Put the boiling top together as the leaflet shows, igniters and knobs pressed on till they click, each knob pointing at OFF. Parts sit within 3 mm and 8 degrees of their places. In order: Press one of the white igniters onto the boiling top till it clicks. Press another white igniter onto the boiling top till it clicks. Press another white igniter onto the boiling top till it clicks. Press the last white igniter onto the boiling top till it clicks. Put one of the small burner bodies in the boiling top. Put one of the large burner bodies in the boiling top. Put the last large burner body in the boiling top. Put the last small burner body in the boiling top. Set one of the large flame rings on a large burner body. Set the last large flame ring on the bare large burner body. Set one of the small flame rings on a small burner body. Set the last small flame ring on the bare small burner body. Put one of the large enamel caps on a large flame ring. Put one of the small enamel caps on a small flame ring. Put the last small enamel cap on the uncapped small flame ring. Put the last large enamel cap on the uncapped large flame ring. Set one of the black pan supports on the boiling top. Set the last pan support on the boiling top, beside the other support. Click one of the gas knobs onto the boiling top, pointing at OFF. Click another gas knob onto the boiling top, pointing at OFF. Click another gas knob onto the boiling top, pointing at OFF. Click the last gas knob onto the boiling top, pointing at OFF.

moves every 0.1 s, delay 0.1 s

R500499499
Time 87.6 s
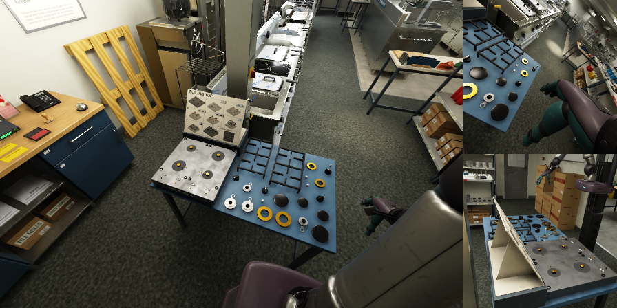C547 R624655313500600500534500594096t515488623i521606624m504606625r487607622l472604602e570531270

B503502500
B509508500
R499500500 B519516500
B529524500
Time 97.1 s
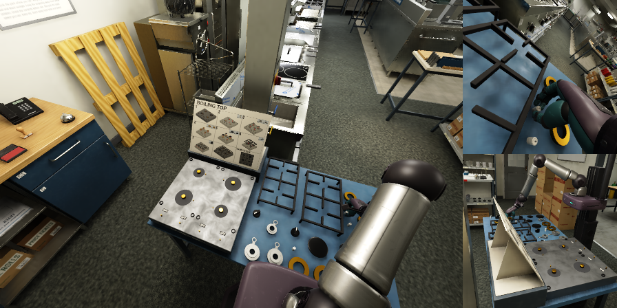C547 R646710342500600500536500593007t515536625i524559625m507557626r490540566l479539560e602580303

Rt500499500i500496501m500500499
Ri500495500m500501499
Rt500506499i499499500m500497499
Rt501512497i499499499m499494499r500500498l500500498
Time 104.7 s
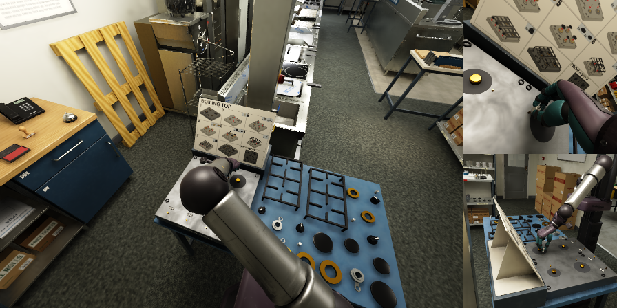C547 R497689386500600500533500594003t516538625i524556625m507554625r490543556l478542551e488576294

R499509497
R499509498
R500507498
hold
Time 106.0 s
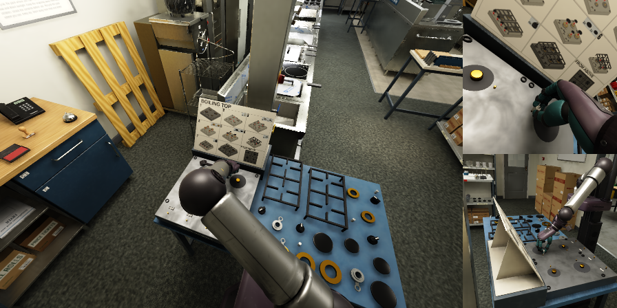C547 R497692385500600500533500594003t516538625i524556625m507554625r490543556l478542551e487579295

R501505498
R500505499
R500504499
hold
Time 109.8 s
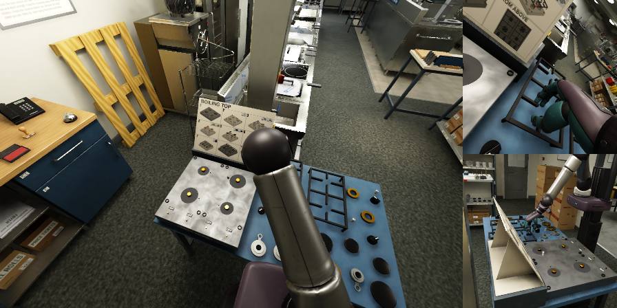C547 R561690363500600501533499594025t515527624i524567625m506567625r490540566l479539559e526561310

R565499476e553497509
R565499476
R566499476
R566499476
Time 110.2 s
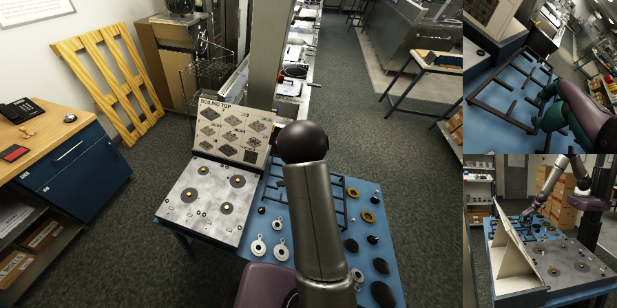C547 R583690356500600500533499594025t515527624i524567625m506567625r490540566l479539559e544560313

R566499477e555502500
R565500477e552505498
R565501477
R565502476
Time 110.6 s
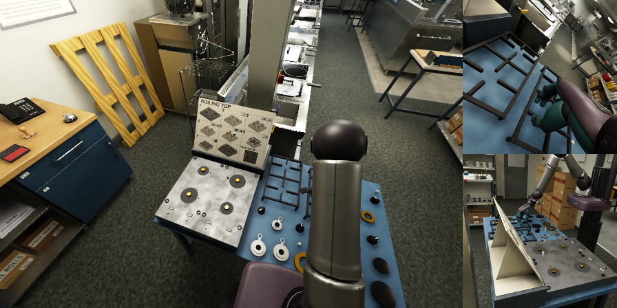C547 R604690349500600500533500594025t515527624i524567625m506567625r490540566l479539559e562561312

R565502476
R565504476e548514492
R565505476e545517493
R564508477
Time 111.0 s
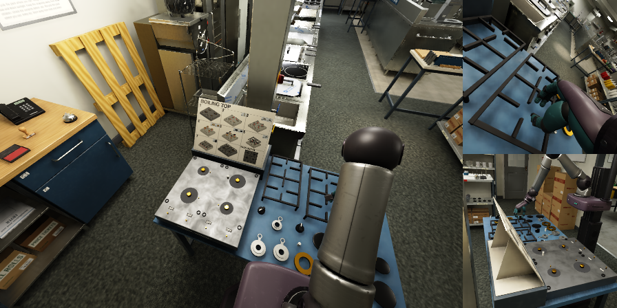C547 R626691341500600500533500594025t515527624i524567625m506567625r490540566l479539559e579565310

R561512478
R555518480
R539522485
R523523491
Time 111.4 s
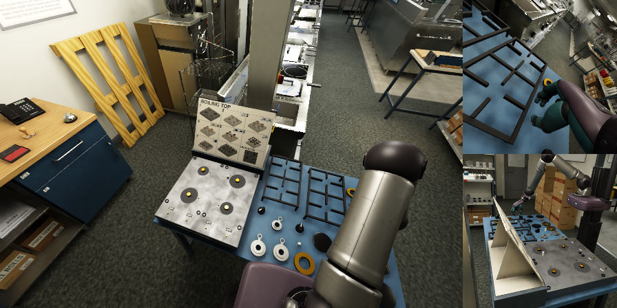C547 R647696334500600500533500594025t515527624i524567625m506567625r490540566l479539559e592574307

R508516496
R502508499
hold
hold
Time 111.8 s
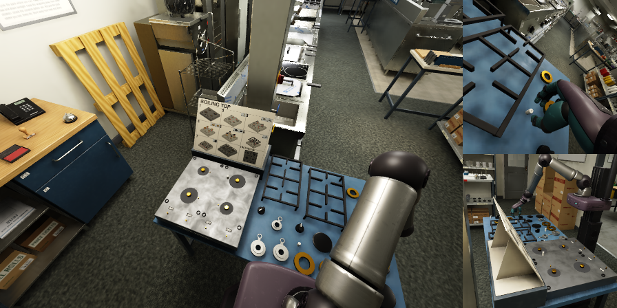C547 R650702333500600500533500594025t515527624i524567625m506567625r490540566l479539559e595578308

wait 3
R498500500
hold
hold
R499499499
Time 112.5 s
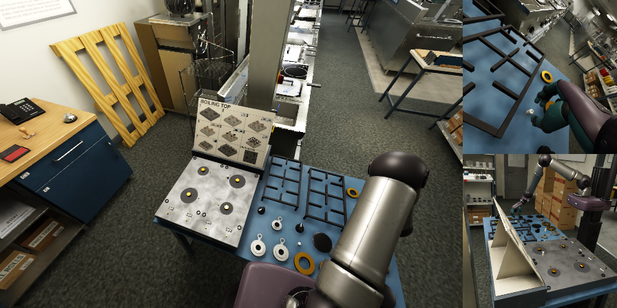C547 R650702333500600500533500594025t515527624i524567625m506567625r490540566l479539559e595578308

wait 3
R500504499
R500509499
R499515499
R499518499
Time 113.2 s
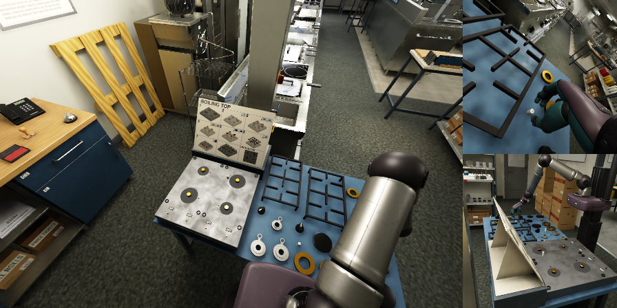C547 R650704333500600501533500594025t515527624i524567625m506567625r490540566l479539559e596580308

R499518499
R500515499
R500509499
hold
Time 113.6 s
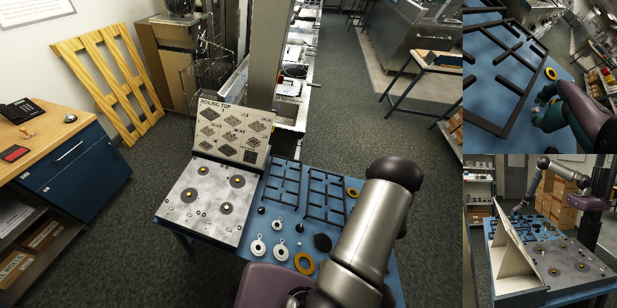C547 R650709333500600500533500594025t515527624i524567625m506567625r490540566l479539559e597584309

hold
hold
Rt500505500i500495500m500495500
hold
Rt500505500i500495500m500495500
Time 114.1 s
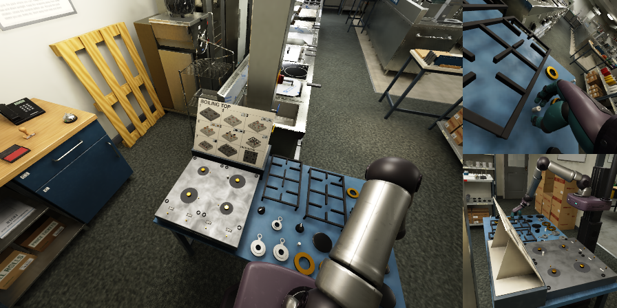C547 R650710333500600500533500594020t515529624i524564625m506564625r490540566l479539559e598584309

Rt500505500i500495500m500495500
Rt500504500i500495500m500495500
Rt500504500i500495500m500495500
Rt500505500i500495500m500495500
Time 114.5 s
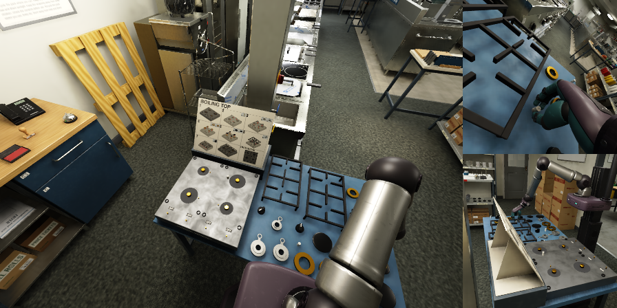C547 R650710333500600500533500594009t515535624i524558625m506558625r490540566l479539559e598584309

Rt500505500i500495500m500495500
Rt500502499i500498499m500499499
Rt500506498i499497499m500497498l500500499
Rt501512496i499496498m500495497r500500497l500500497
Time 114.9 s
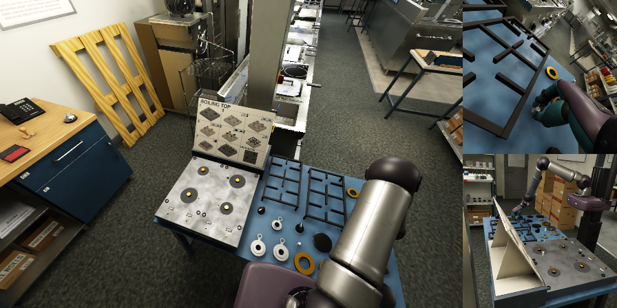C547 R650710333500600500533500594005t515535625i524555626m506556626r490540566l479539559e598584309

Rt501514495i498494498m500494497
R499498500r500500497
R499490500t501513496i498493498m499493497r500500497l501501498
R497480500i499493497l501501498
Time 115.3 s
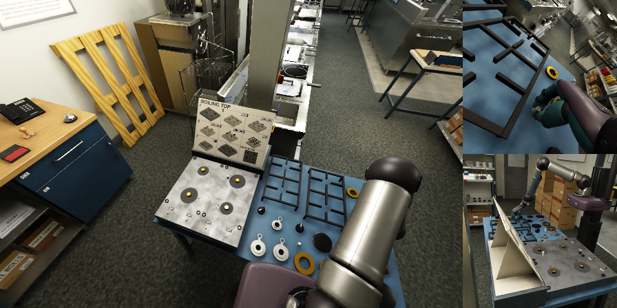C547 R650710333500600500533500594003t516538624i523555626m506556625r490540562l479540557e597584309

R489465500r500500497l500501498e482471499
R478456501
R463454502r500501497l500500498
R451459503
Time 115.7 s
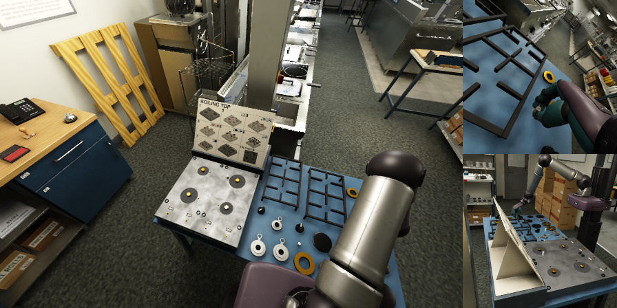C547 R646699334500600501533499594002t515538624i524554625m506555625r490540559l479541554e590572308

R442468503499499500500r500501498l500501498
R437475504
R434482505
R432486505m500493497r499501499l500500499e452477500
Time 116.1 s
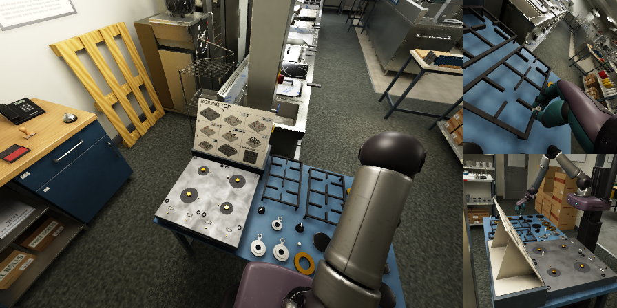C547 R627688335501600500533500594002t515538624i524554625m506555625r490541557l478542552e576559306

R432491504
R432493504
R432495504r500502499
R432497504
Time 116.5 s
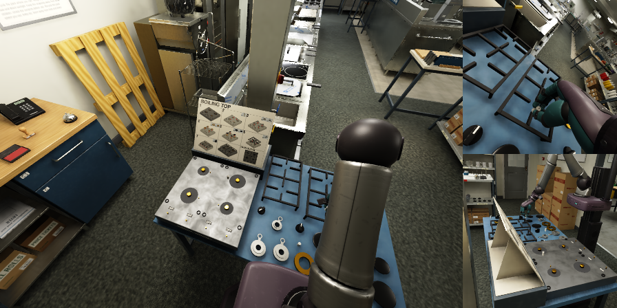C547 R604685337501600500533500594002t515538624i524554625m506555626r490542556l478542551e559553306

R432499504e443495498
R432500504e440497497
R432500504
R432499504
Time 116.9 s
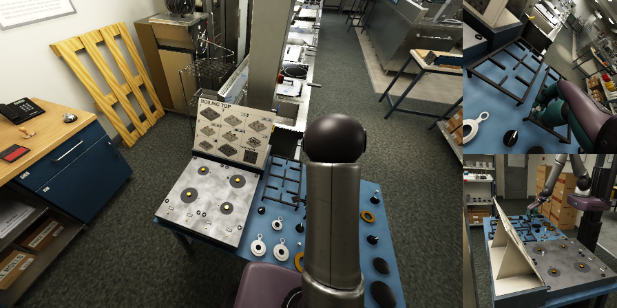C547 R581684338500600500533500595002t515538624i524554625m506555626r490543556l478542551e540551305

R432500504
R432500504
R432500504
R432500503
